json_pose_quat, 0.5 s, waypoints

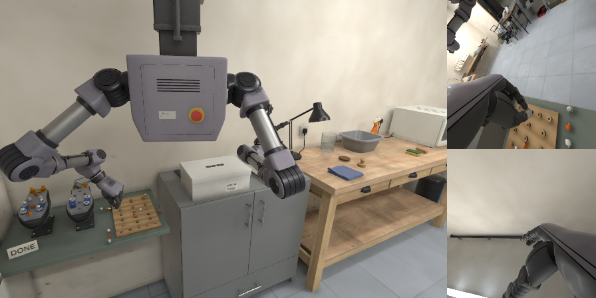R 237 -423 567, 2 -73 68, 82 40 41, 96, tips 15 -12 123, 26 105 124, 5 106 125, -16 106 122, -40 102 103. L 181 309 167, 25 -2 -97, 36 93 8, 0, tips 12 -40 124, 21 -58 125, 5 -45 64, -12 -43 56, -28 -40 51. Base. Camera -862 -35 813, 93 -12 -34, -12 -99 3
{"right": {"position": [0.237, -0.423, 0.567], "rotation": [0.816, 0.349, 0.191, -0.420], "gripper": 0.096, "thumb": [0.015, -0.012, 0.123], "index": [0.026, 0.105, 0.124], "middle": [0.005, 0.106, 0.125], "ring": [-0.016, 0.106, 0.122], "little": [-0.040, 0.102, 0.103]}, "left": {"position": [0.181, 0.309, 0.167], "rotation": [0.123, 0.187, 0.975, 0.015], "gripper": 0.000, "thumb": [0.012, -0.040, 0.124], "index": [0.021, -0.058, 0.125], "middle": [0.005, -0.045, 0.064], "ring": [-0.012, -0.043, 0.056], "little": [-0.028, -0.040, 0.051]}, "base": [0.000, 0.000, 0.000]}

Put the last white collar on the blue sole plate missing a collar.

{"left": {"position": [0.184, 0.417, 0.206], "rotation": [0.015, 0.453, 0.891, 0.009], "thumb": [0.016, -0.054, 0.119], "index": [0.020, -0.046, 0.120], "ring": [-0.012, -0.043, 0.057], "little": [-0.027, -0.040, 0.051]}}
